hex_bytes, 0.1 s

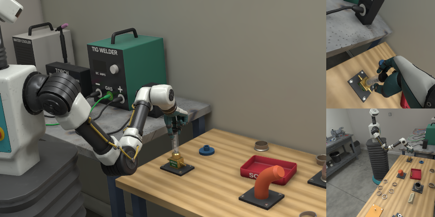R -17 762 1812, 1 100 -1, 40 0 92, 29, tips 15 25 124, 24 69 125, 7 69 125, -10 40 66, -22 39 60. Base. Camera 916, -3 34 94, 100 8 0

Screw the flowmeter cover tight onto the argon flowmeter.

80080080081480757DB22800800800800800800800800800800800800800800800800800800
